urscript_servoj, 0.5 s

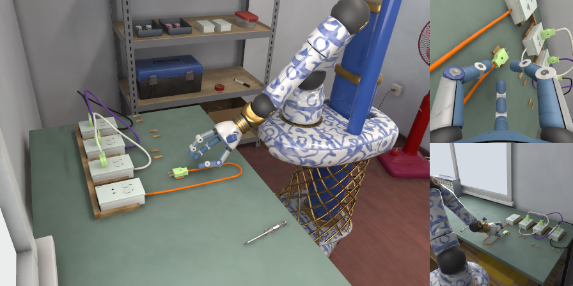R joints -76 38 -53 141 12 -31 91, 519 131 50, 82 -3 -57, 26 -87 42, 35, tips 0 -26 146, 21 12 146, -23 13 147. Torso joints 429. Base. Camera 861 966 686, -36 -76 -54, -92 40 5
servoj([-1.3324, 0.6615, -0.9192, 2.4615, 0.2082, -0.5367, 1.5950])
rq_move(193)
set_thumb([0.000, -0.026, 0.146])
set_index([0.021, 0.012, 0.146])
set_middle([-0.023, 0.013, 0.147])
set_torso([0.429])
set_base([0.000, 0.000, 0.0000])

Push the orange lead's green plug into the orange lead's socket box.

servoj([-1.2296, 0.7132, -0.8560, 2.3943, 0.1694, -0.5487, 1.6211])
set_index([0.022, 0.012, 0.146])
set_middle([-0.022, 0.012, 0.147])
